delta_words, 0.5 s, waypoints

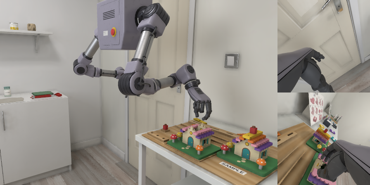R 299 293 968, -3 100 -1, 55 1 -83, 30, tips 15 24 124, 22 69 125, 5 69 125, -11 41 64, -27 38 59. L -49 345 1694, -1 100 1, -81 0 -59, 96, tips 15 12 123, 26 -105 124, 5 -106 125, -16 -106 122, -40 -102 103. Base. Camera 1237, 0 18 98, 100 -1 0

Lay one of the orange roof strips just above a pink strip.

R right 183 down 43 away 67 tipnear 4 cw 9 tipleft 2 open 1t500499500i500500500m500500500r500500501l500500500 L right 0 B500500500
